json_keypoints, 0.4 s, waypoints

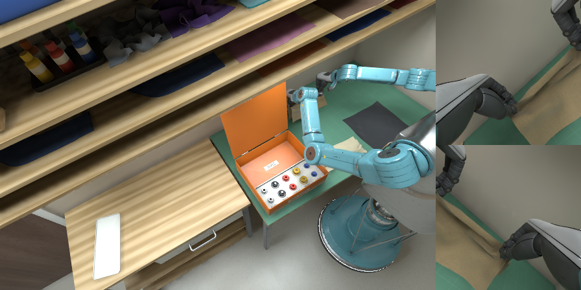R 627 -71 153, 9 0 -100, 100 -2 9, 0, tips 14 42 126, 22 47 125, 2 49 127. L 632 122 153, 9 0 -100, -100 2 -8, 0, tips 16 -42 125, 23 -54 126, 5 -51 124. Base. Camera -42 746 1178, 54 -14 -83, -47 -87 -16
{"right": {"points": [616.8, -71.2, 273.0, 617.4, -70.6, 152.6, 637.3, -71.1, 154.4], "thumb": [14.3, 42.3, 125.6], "index": [22.1, 47.5, 124.7], "middle": [1.5, 49.4, 126.5]}, "left": {"points": [621.9, 121.6, 272.6, 622.1, 121.9, 152.2, 642.1, 121.5, 153.9], "thumb": [16.2, -41.6, 124.6], "index": [22.9, -54.4, 125.6], "middle": [4.8, -51.5, 123.9]}, "base": [0.0, 0.0, 0.000]}

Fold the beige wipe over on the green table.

{"right": {"points": [610.9, -76.4, 271.4, 624.0, -76.4, 151.7, 643.7, -76.8, 155.6], "thumb": [18.1, 70.5, 113.9], "index": [19.0, 32.0, 117.1], "middle": [4.7, 38.9, 120.8]}, "left": {"points": [615.4, 115.5, 270.0, 628.1, 116.2, 150.2, 648.3, 115.6, 154.1], "thumb": [17.8, -65.9, 113.2], "index": [20.0, -37.9, 118.5], "middle": [5.0, -46.8, 121.6]}}
